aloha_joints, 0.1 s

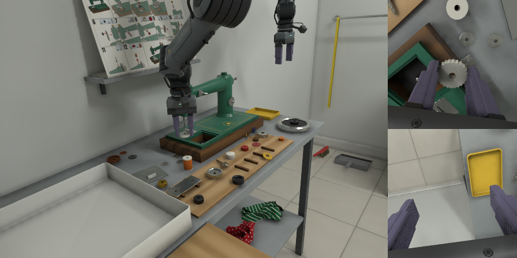R joints 61 84 -123 129 -36 -36 116, 159 -365 255, 0 0 -100, 0 100 0, 94. L joints -27 27 -14 100 -34 -61 9, 202 264 101, 0 0 -100, 74 67 0, 37. Torso joints 691. Base. Camera -430 854 449, 66 -66 -36, -73 -68 -7
[-0.479, 0.467, -0.247, 1.745, -0.600, -1.064, 0.159, 0.39, 1.063, 1.472, -2.151, 2.256, -0.620, -0.636, 2.033, 1.00, 0.691, 0.000, 0.000, 0.000]

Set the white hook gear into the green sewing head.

[-0.532, 0.422, -0.219, 1.799, -0.554, -1.107, 0.240, 0.33, 1.063, 1.472, -2.151, 2.256, -0.620, -0.636, 2.033, 1.00, 0.691, 0.000, 0.000, 0.000]
